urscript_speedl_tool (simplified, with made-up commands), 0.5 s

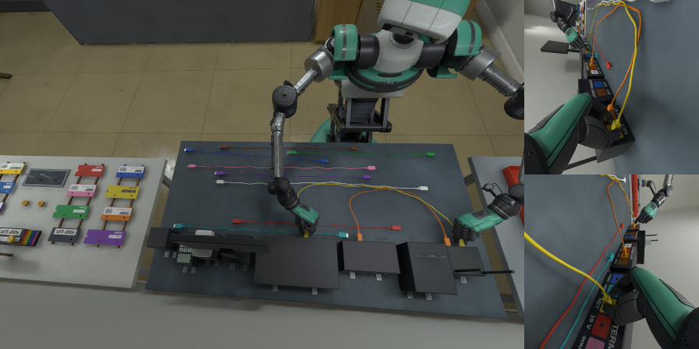R 89 890 162, -5 73 -68, 100 0 -7, 2, tips 17 36 124, 16 60 126, 6 45 63, -11 43 56, -22 42 51. L 621 890 127, -4 75 -67, 100 -1 -7, 2, tips 17 -35 124, 16 -59 126, 7 -45 63, -10 -43 56, -22 -42 51. Base. Camera 939, -8 91 41, 100 8 0

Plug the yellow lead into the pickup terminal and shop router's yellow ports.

right: speedl(in_tool([0.001, 0.000, 0.000, 0.01, 0.00, 0.00]), a=5)
right: rq_move(255)
right: set_thumb([-0.003, 0.000, 0.002])
right: set_index([-0.001, -0.003, -0.001])
right: set_middle([0.000, 0.000, 0.000])
right: set_ring([0.000, 0.000, 0.000])
right: set_little([0.000, 0.000, 0.000])
left: speedl(in_tool([-0.001, 0.002, 0.001, 0.00, 0.00, 0.00]), a=5)
left: rq_move(255)
left: set_thumb([-0.003, -0.002, 0.000])
left: set_index([0.000, 0.003, -0.002])
left: set_middle([0.000, 0.000, 0.000])
left: set_ring([0.000, 0.000, 0.000])
left: set_little([0.000, 0.000, 0.000])
set_base([0.001, 0.000, 0.000])
